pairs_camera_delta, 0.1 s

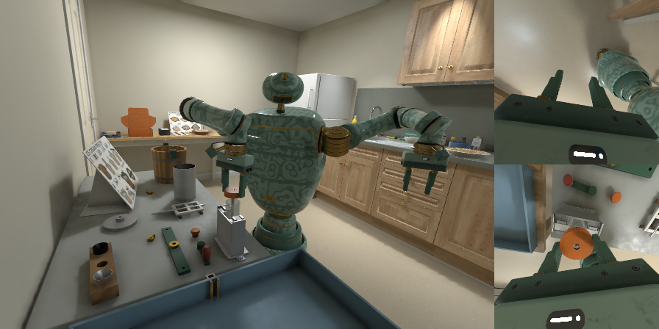R -43 83 721, -6 96 26, -80 -20 57, 57. L 563 81 760, -4 97 26, -91 -14 40, 50. Base. Camera 1232, 5 -96 -26

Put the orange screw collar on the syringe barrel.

R: position x=+0 y=+14 z=+4 rotation rx=+0.0 ry=+0.0 rz=-0.1 grip=-7 | L: position x=+0 y=+0 z=+0 | base forward=+0 left=+0 turn_left=+0.0
